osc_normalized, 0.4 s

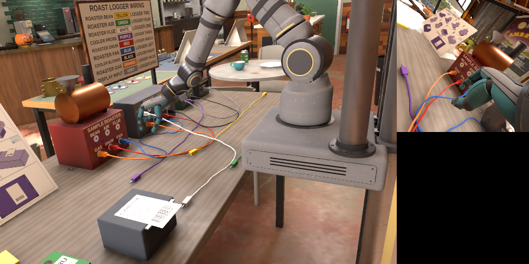R 528 73 100, 15 27 -95, 84 47 26, 14, tips 13 21 104, 12 58 105, 5 36 62. Base. Camera -60 822 448, 44 -82 -37, -89 -45 -8

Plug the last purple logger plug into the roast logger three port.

[-0.128, 0.201, -0.058, 0.236, 0.191, -0.336, 0.66, 0.000, 0.000, 0.000, 0.000, 0.000, 0.000, 0.000, 0.000, 0.000, 0.000, 0.000, 0.000]
